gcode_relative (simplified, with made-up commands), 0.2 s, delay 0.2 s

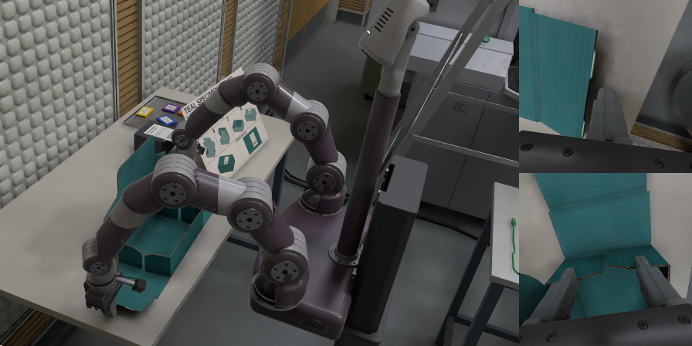R 462 -118 87, 2 0 -100, -100 -5 -2, 73. L 443 300 18, 1 -18 -98, -6 98 -18, 0. Base. Camera -132 1134 1125, 23 -80 -55, -93 -35 11

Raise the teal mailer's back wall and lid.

T1 G91 G1 X0.0 Y0.0 Z0.0 A0.0 B0.0 C0.0 S73.8
T2 G91 G1 X-1.4 Y-8.1 Z0.7 A-0.2 B0.2 C0.2 S0.2
